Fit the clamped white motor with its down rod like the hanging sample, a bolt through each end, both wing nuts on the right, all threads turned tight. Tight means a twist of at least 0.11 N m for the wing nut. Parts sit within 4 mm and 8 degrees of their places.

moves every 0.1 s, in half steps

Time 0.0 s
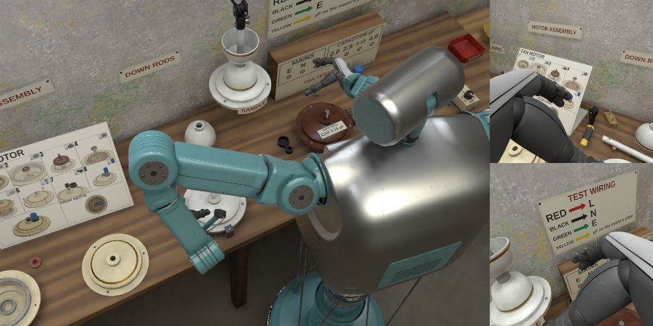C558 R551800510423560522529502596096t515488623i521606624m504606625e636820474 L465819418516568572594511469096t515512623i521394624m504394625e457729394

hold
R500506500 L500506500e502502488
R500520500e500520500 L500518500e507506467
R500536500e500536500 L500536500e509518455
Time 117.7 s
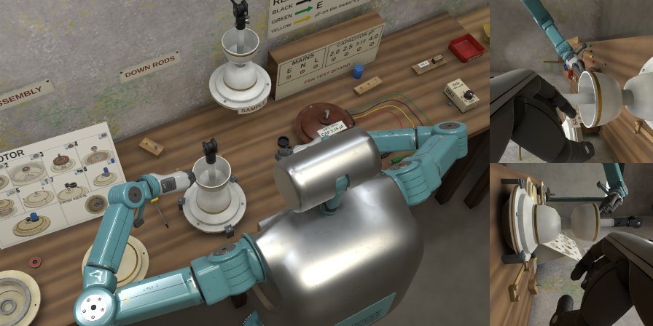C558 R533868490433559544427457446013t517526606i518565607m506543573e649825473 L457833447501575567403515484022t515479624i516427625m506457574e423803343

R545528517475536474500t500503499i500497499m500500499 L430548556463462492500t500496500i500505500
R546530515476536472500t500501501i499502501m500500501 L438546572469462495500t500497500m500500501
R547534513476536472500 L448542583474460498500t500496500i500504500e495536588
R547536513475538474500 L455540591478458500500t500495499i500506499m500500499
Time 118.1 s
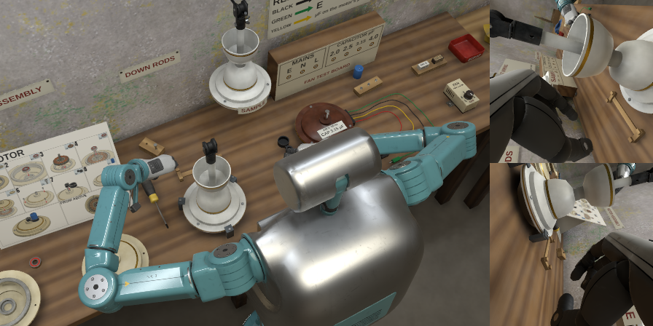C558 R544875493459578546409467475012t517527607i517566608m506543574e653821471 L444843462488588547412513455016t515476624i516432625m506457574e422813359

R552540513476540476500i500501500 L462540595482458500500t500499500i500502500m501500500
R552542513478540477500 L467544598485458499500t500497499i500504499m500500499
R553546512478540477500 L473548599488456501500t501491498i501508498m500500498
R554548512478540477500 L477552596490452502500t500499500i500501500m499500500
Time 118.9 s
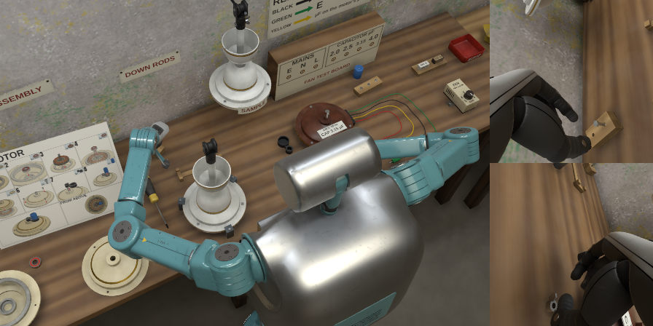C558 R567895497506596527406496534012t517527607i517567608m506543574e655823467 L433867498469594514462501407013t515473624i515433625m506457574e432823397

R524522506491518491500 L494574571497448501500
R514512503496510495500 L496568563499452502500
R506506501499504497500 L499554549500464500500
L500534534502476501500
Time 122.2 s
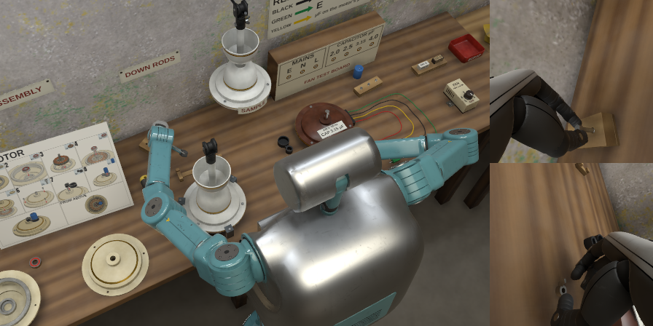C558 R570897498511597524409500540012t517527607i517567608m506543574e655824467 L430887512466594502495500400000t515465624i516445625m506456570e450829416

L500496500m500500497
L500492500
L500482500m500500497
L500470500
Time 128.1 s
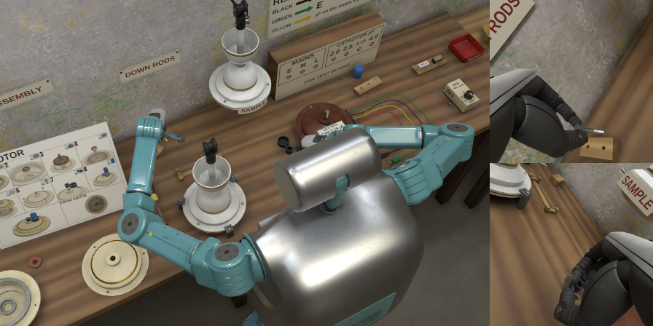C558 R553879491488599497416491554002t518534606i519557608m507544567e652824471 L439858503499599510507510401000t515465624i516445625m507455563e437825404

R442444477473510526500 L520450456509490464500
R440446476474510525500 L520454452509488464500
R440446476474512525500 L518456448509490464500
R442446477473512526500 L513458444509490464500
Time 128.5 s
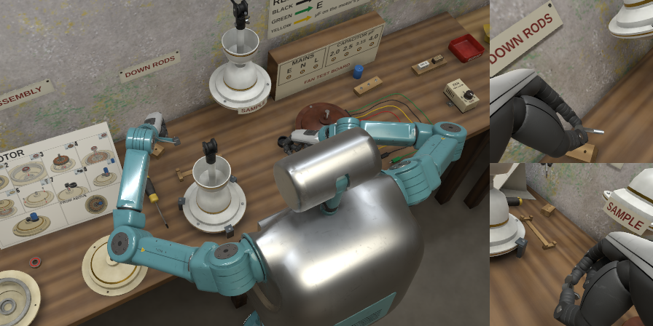C558 R539867485469593480423488563002t518534606i519557608m507544567e647826473 L444848493523595518518514403000t515465624i516445625m507455563e432826392

R442446477473512526500i501497498 L512460438509490464500
R441448474473512526500e469520511 L511464436509490464500e478500421
R441448474474512525500 L512466434509490464500
R443448475474512525500 L511468431509490464500
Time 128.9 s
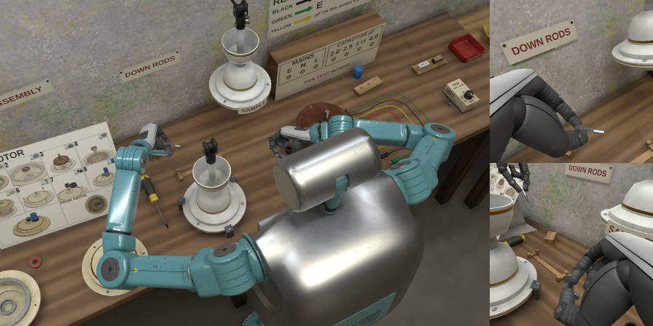C558 R527855480450580466431487571002t518534606i519557608m507544567e641831475 L447840479545585528530515406000t515465624i516445625m507455563e427827376

R442448477473512526500 L513470432510490463500
R440448476473512526500 L514472433510490463500
R441448474474512525500 L518474435508492463500
R441448474474512525500 L521474439508492463500
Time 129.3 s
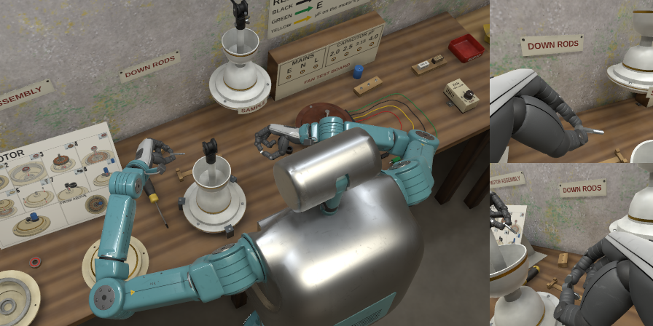C558 R514843474434562457440491579002t518534606i519557608m507544567e631839475 L451834466563568537540512409000t515465624i516445625m507455563e426824358

R441450474473512526500 L523474442508492463500
R441450474473512526500t500502499i500497498m500500499 L525474443508492463500
R443452475476512524500i500496498m500500498 L528476447507492465500
R444454473477510522500t500501499i500497498 L528478451506494467500e500410439
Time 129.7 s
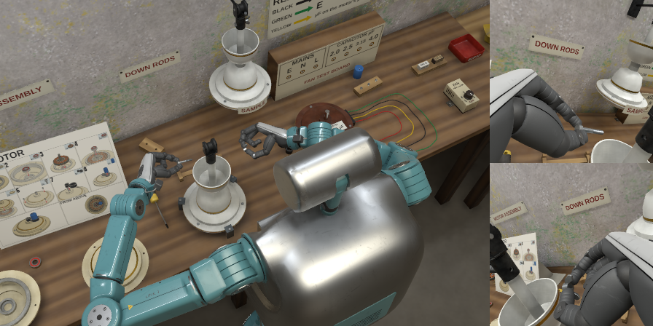C558 R501832468421540454448496585002t518534606i519557608m507544566e617849472 L457827454575548545548506413000t515465624i516445625m507455563e426814341

R449464476481508519500i500498499 L527482465504496471500e499414459
R456474480485506515500m500500501 L527488478503496477500e502454479
R462482482490506511500 L528492485502496483500
R468488483m500500502 L522496491501498489500
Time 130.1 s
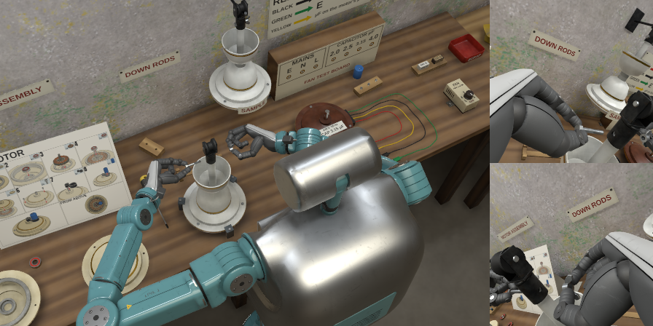C558 R492826464416527454452500588002t518534606i518557608m507544566e605856466 L463824450580536548551500414000t515465624i516445625m507455563e426802335

R477494488497502501500 L518496496501500494500
R489498494
hold
hold
hold
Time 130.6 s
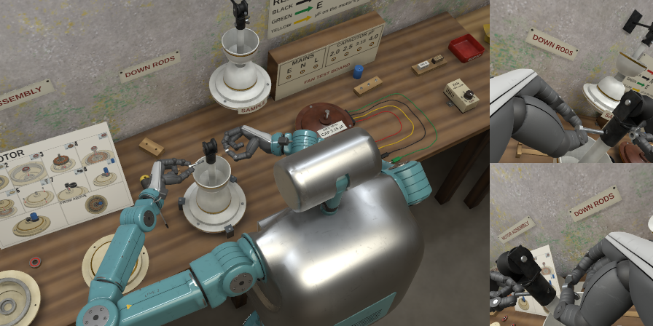C558 R489826463415527454452500588002t518534606i518557608m507544567e601857465 L464824450581534548551500414000t515465624i516445625m507455563e426802335

hold
hold
L499502502
hold
hold
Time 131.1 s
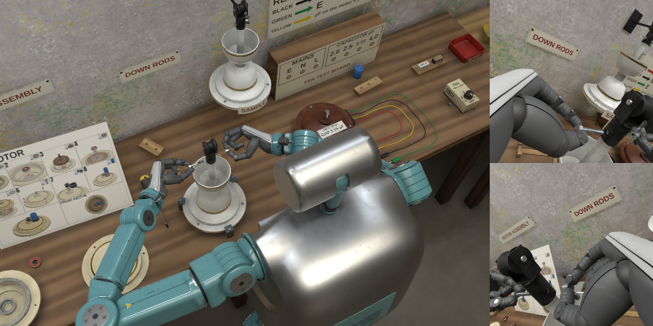C558 R489826463415527454452500588002t518534606i518557608m507544567e601857465 L464824450581534548551500414000t515465624i516445625m507455563e426801335

hold
L502500501e501506503
L504500505502500496500
L505500507503500495500
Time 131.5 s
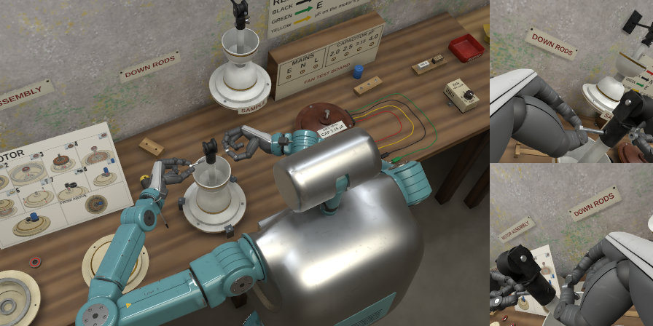C558 R489826463415527454452500588002t518534606i518557608m507544567e601857465 L465824450581532548551500414000t515465624i516445625m507455563e426802335

L505502507502500496500e497502510
L508502506502500496500e498510508
L511500506e499510511
L511500506e498508508
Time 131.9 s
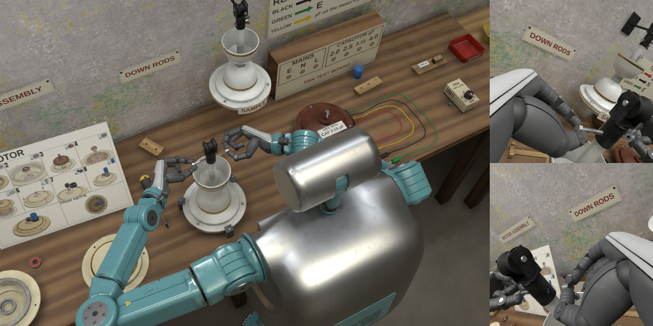C558 R489825463415527454452500588002t518534606i518557608m507544567e601857465 L467824452582530548551500414000t515465624i516445625m507455563e426803337

L511500506e498508508
L511500506e498506508
L512500504
L512500504
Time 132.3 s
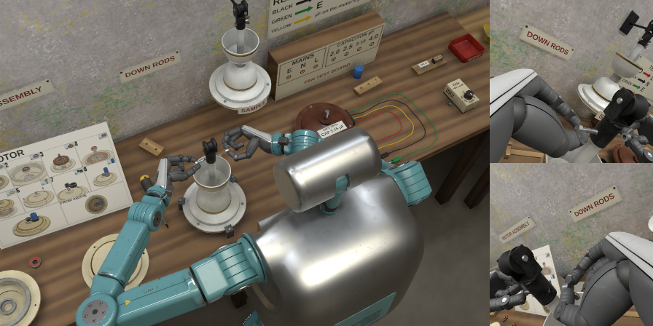C558 R489825463415527454452500588002t518534606i518557608m507544567e601857465 L469824453582530548551500414000t515465624i516445625m507455563e425805339

L511502506
L511500506
L511500506
L511500506
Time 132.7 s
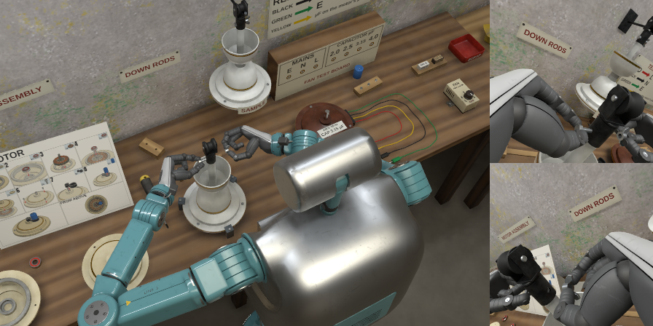C558 R489826463416527454452500588002t518534606i518557608m507544567e601857465 L471824454582530548551500414000t515465624i516445625m507455563e425809340

L511500506e500512509
L511500506
L511498506
L511500506
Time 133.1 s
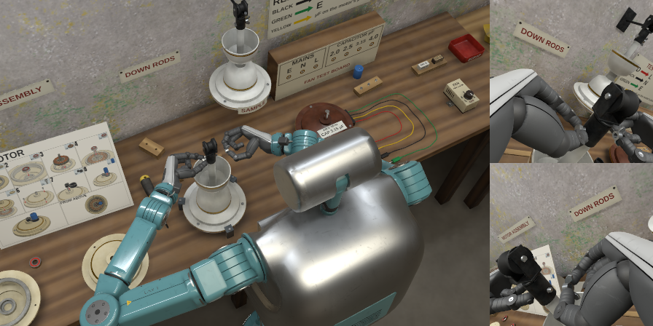C558 R489826463415527454452500588002t518534606i518557608m507544567e601857465 L474824455582530548551500414000t515465624i516445625m507455563e425812341

L511500506
L511500506
L511500506
L511500506
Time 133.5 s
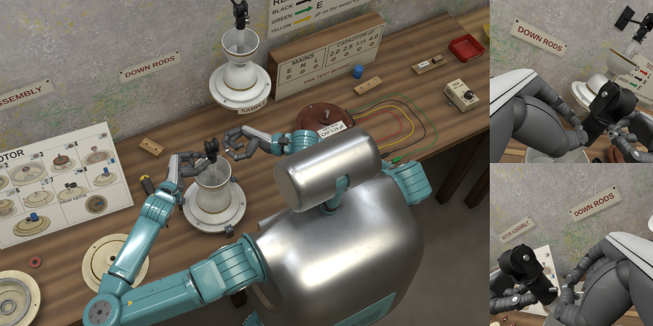C558 R489826463416527454452500588002t518534606i518557608m507544567e601857465 L476824456582530548551499414000t515465624i516445625m507455563e426816343

L511500506
L509500505
L500500500t503487496
hold
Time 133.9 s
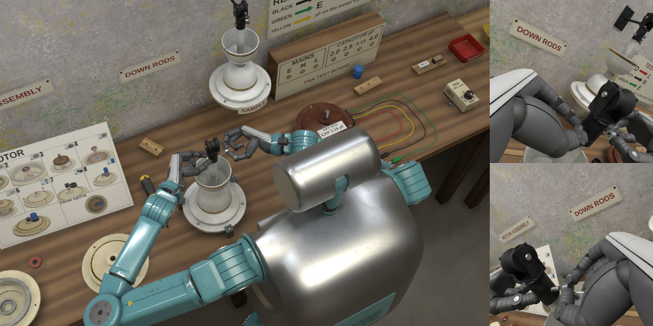C558 R489826463416527454452500588002t518534606i518557608m507544567e601857465 L476824457582530548551500414000t515465624i516445625m507455563e426818344

hold
hold
hold
hold
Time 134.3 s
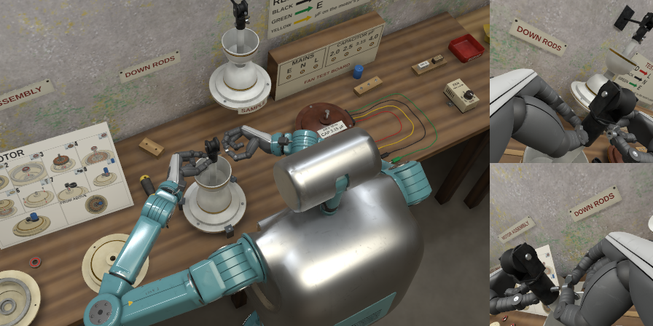C558 R489826463416527454452500588002t518534606i518557608m507544567e601857465 L476824457582530548551500414000t515465624i516445625m507455563e426818344

hold
R498500499
R494500499499502502500
R492502498498502504500
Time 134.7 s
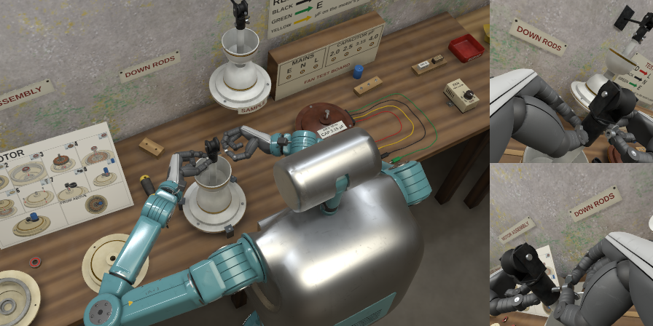C558 R488826463415526454453500588002t518534606i518557608m507544567e600857465 L476824457582530548551500414000t515465624i516445625m507455563e426818344

R491502495498502504500
R491500495499502502500
R490500497499502502500
R490500497
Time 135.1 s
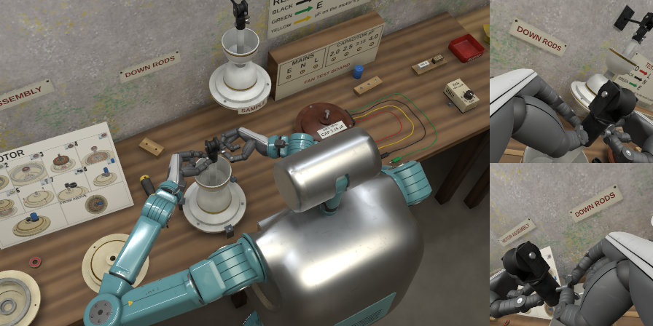C558 R486826462414524455454500589002t518534606i518557608m507544567e598858463 L476824457582530548551500414000t515465624i516445625m507455563e426818344

R489500494
R489500494
R489500494
R491500495
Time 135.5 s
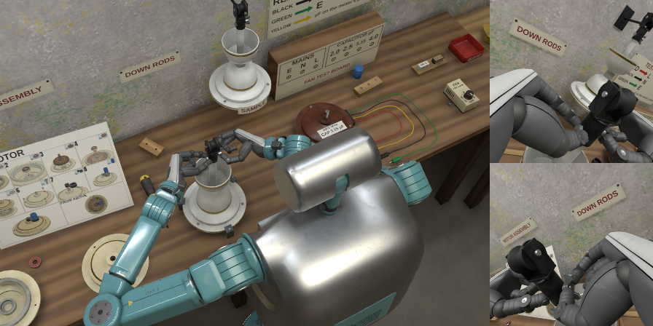C558 R484826461414524455454500589002t518534606i518557608m507544567e596859462 L476824457582530548551500414000t515465624i516445625m507455563e426818344

R489500494
R489500494
R502500501i501496499 L500500500
Rm500500499
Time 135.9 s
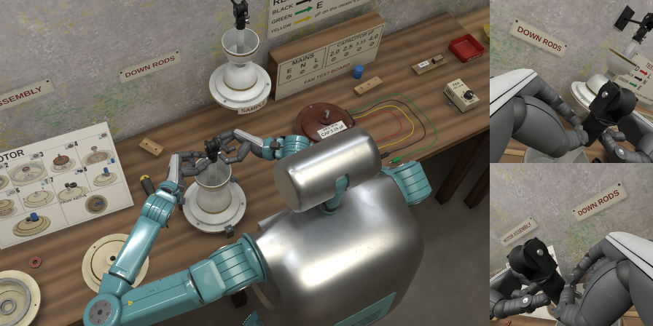C558 R484826461414524455454500589002t518534606i519557608m507544567e595859461 L476824456582530548551499414000t515465624i516445625m507455563e426817344

Ri501496498
hold
Rm500500499
hold
Ri500498499
Ri500499500
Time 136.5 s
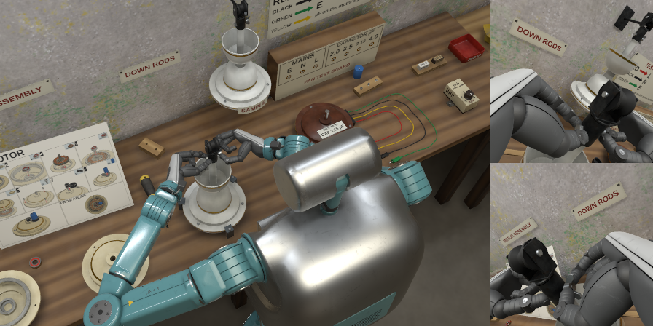C558 R484826461414524455454500589002t518534606i519557608m507544566e595859461 L476824456582530548551500414000t515465624i516445625m507455563e426817344

Rt500499500i500501500m500500501
Rt500498500i500501500
Rt500497500i500502500
Rt500497500i500502500
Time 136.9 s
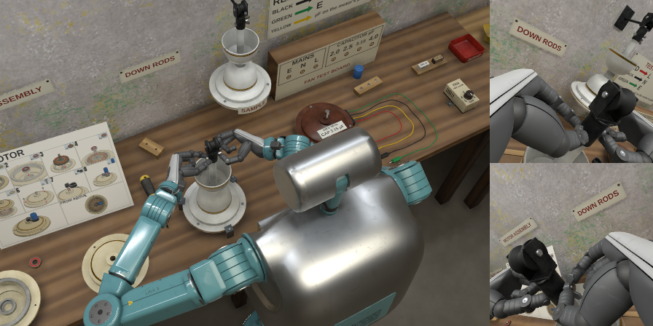C558 R484826461414524455454500589004t518532606i519558608m507544567e595859461 L476824456582530548551500414000t515465624i516445625m507455563e426817344

Rt499494501i499507500m500500501
Rt499497500m500499504
Rm500499505
Rm500500505
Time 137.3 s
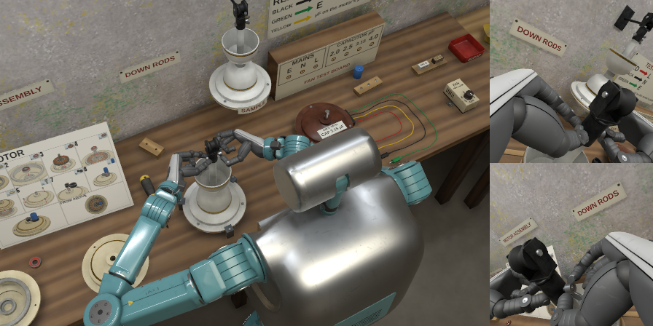C558 R484826461414524455454500589011t517528606i518565608m507543570e595859461 L476824456582530548551500414000t516465624i516445625m507455563e426817344

hold
Rm500500502
hold
L502500501
R502500501
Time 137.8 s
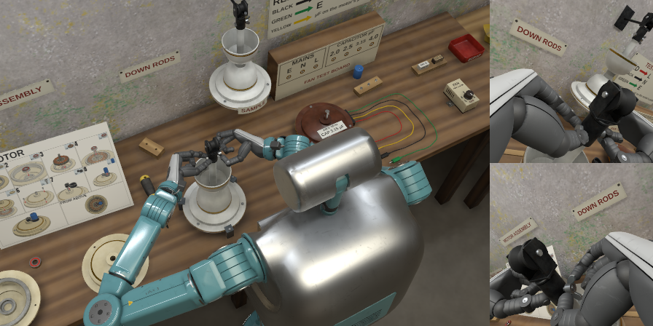C558 R484826461414524455454500589011t517528606i518565608m507543574e595859461 L476824457582530548551500414000t516465624i516445625m507455563e426817344

R509500505 L504500502
R518500509500502500500
R527500514496506500500 L505500503
R531500514492512498500 L505500503
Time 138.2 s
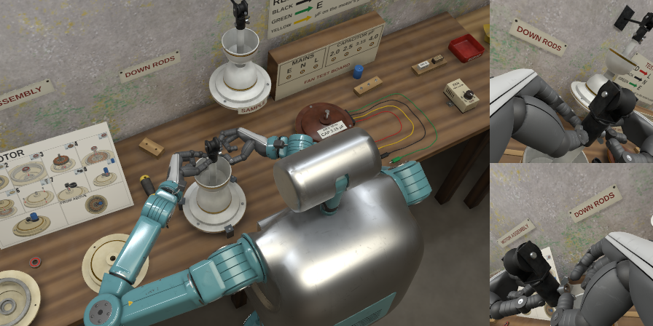C558 R487826462413524457456501590011t517528606i518565608m507543574e598859461 L476824457582530548551500414000t515465624i516445625m507455563e426818344

R530500511490520497500 L505500503
R528498508486526497500
R526496507483528498500e485520463
R526496507483530498500e487510477
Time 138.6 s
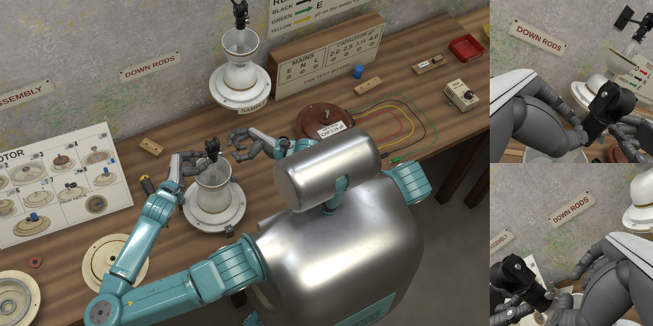C558 R493825465407522469471511595011t517528606i518565608m507543574e597863455 L476824457582530548551500414000t515465624i516445625m507455563e426818344

R526498507483530498500e488504492
R524498506484528496500e488500498
R520498506488522498500e487498502
R513498505492514498500e491496504
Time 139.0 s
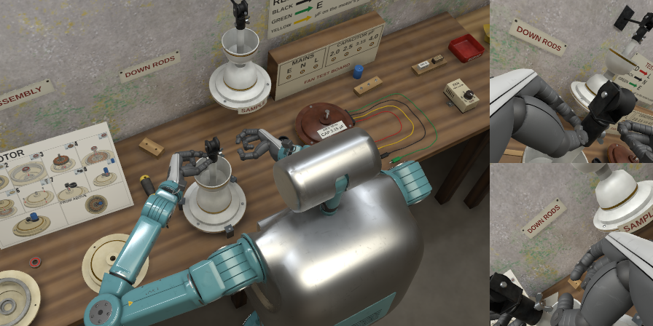C558 R497825466403521486491522597011t517528606i518565608m507543574e595863453 L476824457582530548551500414000t515465624i516445625m507455563e426818344

Re494498503
R502498501498502499500
hold
hold
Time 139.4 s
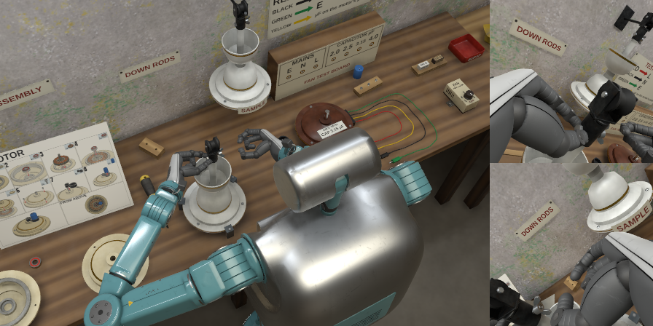C558 R498825467403522488494524597011t517528606i518565608m507543574e594863454 L476824457582530548551500414000t515465624i516445625m507455563e426818344

hold
Rt505503501i499505502m499500502
Rt527516502i499521509m499500517
Rt544534494i501554504m497532547
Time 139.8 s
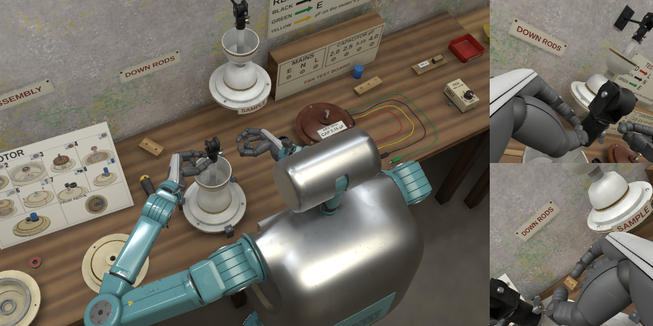C558 R498825467403522488494524597010t533535609i516579615m506542585e594863454 L476824457582530548551500414000t515465624i516445625m507455563e426818344

Rt543550481i507562493m498585542
Rt520556469i510553480m499604510
Rt495547470i508524486m501575485
Rt488528481i504509492m501531482
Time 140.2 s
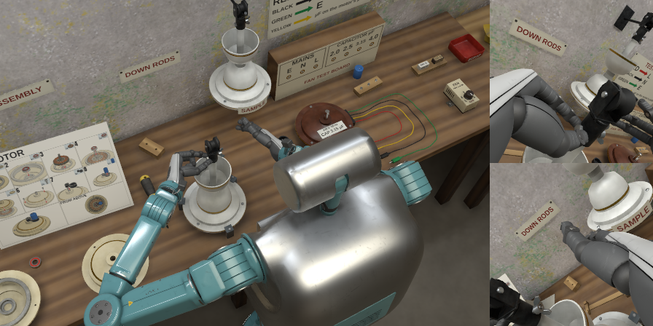C558 R498825467403522488494524597030t564597577i526639601m504645610e594863454 L476824457582530548551500414000t515465624i516445625m507455563e426818344

Rt490511493i500499502m500509492
Rt497493506i493475520m499479513
Rt494477513i490442529m499430516
Rt484463512i493419521m501401483
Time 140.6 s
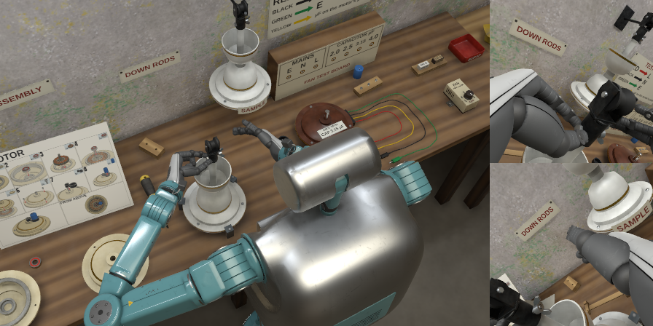C558 R498825467403522488494524597000t554589585i517602625m503601625e594863454 L476824457582530548551500414000t515465624i516445625m507455563e426818344

Rt471455502i498436507m503423455
Rt472464494i500465498m502464456
Rt482477496i500490498m501493480
Rt490489498i500496499m500498493
